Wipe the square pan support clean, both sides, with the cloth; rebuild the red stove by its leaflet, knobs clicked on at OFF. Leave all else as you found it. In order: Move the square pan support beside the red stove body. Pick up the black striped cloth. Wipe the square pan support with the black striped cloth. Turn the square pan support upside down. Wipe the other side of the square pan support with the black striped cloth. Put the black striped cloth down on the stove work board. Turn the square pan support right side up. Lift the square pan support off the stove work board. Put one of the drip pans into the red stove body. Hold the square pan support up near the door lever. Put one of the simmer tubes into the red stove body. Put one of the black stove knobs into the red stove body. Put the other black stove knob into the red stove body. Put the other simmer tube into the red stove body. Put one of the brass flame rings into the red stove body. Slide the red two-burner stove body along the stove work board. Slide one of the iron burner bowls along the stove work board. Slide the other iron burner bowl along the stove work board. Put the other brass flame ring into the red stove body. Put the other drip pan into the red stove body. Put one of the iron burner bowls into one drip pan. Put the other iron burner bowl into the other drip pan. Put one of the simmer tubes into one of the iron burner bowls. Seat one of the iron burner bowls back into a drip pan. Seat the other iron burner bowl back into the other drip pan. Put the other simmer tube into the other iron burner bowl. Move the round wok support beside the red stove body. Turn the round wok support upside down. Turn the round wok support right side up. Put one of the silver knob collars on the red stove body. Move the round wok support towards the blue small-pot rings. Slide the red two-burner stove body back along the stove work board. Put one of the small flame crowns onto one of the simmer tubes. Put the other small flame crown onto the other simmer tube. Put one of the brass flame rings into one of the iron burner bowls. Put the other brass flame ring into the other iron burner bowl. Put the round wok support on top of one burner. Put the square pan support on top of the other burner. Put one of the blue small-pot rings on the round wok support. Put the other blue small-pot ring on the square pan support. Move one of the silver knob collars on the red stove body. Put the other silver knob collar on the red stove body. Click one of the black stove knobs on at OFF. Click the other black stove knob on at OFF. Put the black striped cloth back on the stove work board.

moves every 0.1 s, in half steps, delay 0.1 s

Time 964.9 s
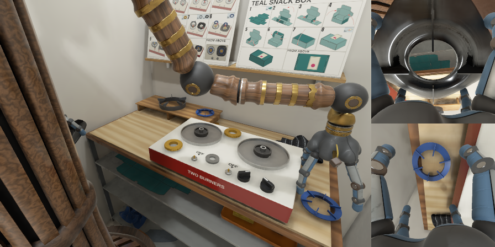C528 R611617362508600495481506598189t500390679i597489683m488598682r390500679e505541395 L359606413512598513401512495195t500626667i627500667m500373667r373500667e321526305

R448504538i523513490m514521491 Lt494458511
R448504538i522514490m514521491 Lt494458511
R447502536i521514490m515520491 Lt494458511
R445502537i520514490m514520491 Lt494459511
R446502539m513519491 Lt494459511
